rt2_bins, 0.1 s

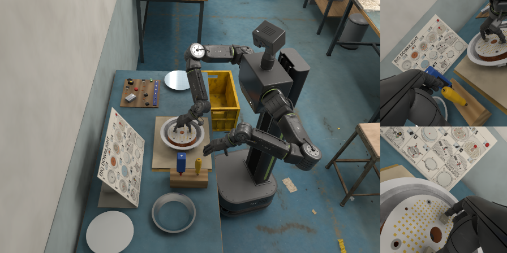R 495 35 86, 0 0 -100, 96 -26 1, 52, tips 13 -3 105, 13 84 105, 5 38 53, -8 35 48, -18 35 43. L 419 333 238, 0 0 -100, -91 42 0, 81, tips 13 10 103, 18 -89 104, 3 -90 105, -11 -90 102, -24 -88 86. Base. Camera 847 1167 1410, -22 -64 -74, -96 28 5

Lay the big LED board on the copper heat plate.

0 128 128 128 128 128 129 139 128 128 128 128 128 128 128 128 128 128 128 128 128 128 128 128 128 128 128 128 128 0 128 128 128 128 128 128 128 128 128 128 128 128 128 128 128 128 128 128
